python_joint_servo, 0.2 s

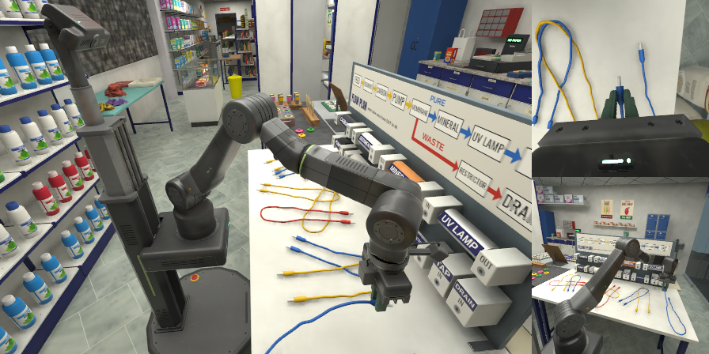R joints 39 52 47 2 78 -37, 543 -466 121, 6 0 -100, -4 -100 0, 12. Torso joints 387. Base. Camera 305 -789 635, 4 86 -51, 100 -7 -5
arm.servo_j([0.680, 0.907, 0.818, 0.033, 1.366, -0.646])
arm.gripper.move(0.012)
torso.move(0.387)
base.move(0.000, 0.000, 0.000)

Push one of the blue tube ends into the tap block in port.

arm.servo_j([0.633, 0.848, 0.922, 0.043, 1.308, -0.620])
arm.gripper.move(0.000)
